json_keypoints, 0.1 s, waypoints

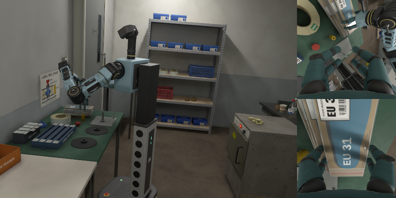R 508 -47 889, 0 -1 -100, 44 -90 0, 102, tips 19 -59 131, 19 59 131, -19 60 131, -19 -59 131. L 425 146 1103, -6 -58 -81, -7 -81 58, 26, tips 18 21 131, 19 -21 131, -19 -21 131, -19 21 131. Base. Camera -783 1649 1533, 36 -90 -25, -92 -39 8
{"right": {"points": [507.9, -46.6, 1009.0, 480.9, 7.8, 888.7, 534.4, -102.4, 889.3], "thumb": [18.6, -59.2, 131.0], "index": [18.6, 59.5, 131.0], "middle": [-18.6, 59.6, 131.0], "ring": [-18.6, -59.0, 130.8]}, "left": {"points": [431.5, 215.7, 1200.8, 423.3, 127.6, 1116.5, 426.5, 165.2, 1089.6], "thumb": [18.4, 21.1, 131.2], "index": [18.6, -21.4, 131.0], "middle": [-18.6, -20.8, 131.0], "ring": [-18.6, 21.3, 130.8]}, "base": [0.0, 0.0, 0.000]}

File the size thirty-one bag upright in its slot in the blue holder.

{"right": {"points": [502.0, -41.1, 1032.2, 478.7, 5.7, 911.9, 525.0, -89.7, 912.5], "thumb": [18.6, -53.2, 131.8], "index": [18.6, 50.9, 132.8], "middle": [-18.6, 49.8, 133.1], "ring": [-18.6, -51.1, 132.8]}, "left": {"points": [430.7, 216.2, 1200.3, 422.8, 128.6, 1115.5, 426.3, 166.1, 1088.9], "thumb": [18.2, 20.6, 131.0], "index": [18.6, -21.3, 131.1], "middle": [-18.6, -20.8, 130.9], "ring": [-18.6, 21.3, 130.7]}, "base": [-0.3, 0.0, 0.000]}
